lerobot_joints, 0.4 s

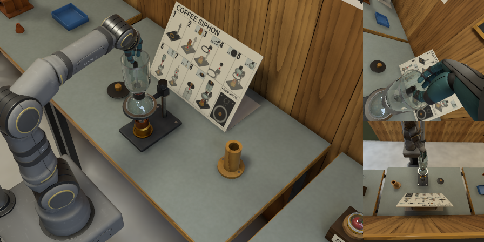R joints 12 -10 24 105 24 47 -31, 445 157 361, 6 4 -100, 83 55 7, 17, tips 12 24 104, 18 55 106, 3 53 105. Torso joints 512. Base. Camera -95 -635 1178, 44 48 -76, 74 -68 0
{"j1.pos": 11.7, "j2.pos": -10.4, "j3.pos": 23.7, "j4.pos": 105.1, "j5.pos": 24.2, "j6.pos": 47.4, "j7.pos": -31.2, "grip.pos": 21, "thumb_x.pos": 12.3, "thumb_y.pos": 24.1, "thumb_z.pos": 104.0, "index_x.pos": 18.4, "index_y.pos": 54.5, "index_z.pos": 105.5, "middle_x.pos": 2.9, "middle_y.pos": 52.9, "middle_z.pos": 105.0, "t1.pos": 512.0, "forward.pos": 0.0, "left.pos": 0.0, "turn_left.pos": 0.0}

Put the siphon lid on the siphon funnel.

{"j1.pos": 11.6, "j2.pos": -9.9, "j3.pos": 24.7, "j4.pos": 103.5, "j5.pos": 22.9, "j6.pos": 47.9, "j7.pos": -29.1, "grip.pos": 24, "thumb_x.pos": 12.3, "thumb_y.pos": 21.1, "thumb_z.pos": 104.0, "index_x.pos": 17.6, "index_y.pos": 57.4, "index_z.pos": 104.9, "middle_x.pos": 3.4, "middle_y.pos": 57.7, "middle_z.pos": 105.0, "t1.pos": 512.0, "forward.pos": -0.2, "left.pos": 0.0, "turn_left.pos": 0.0}
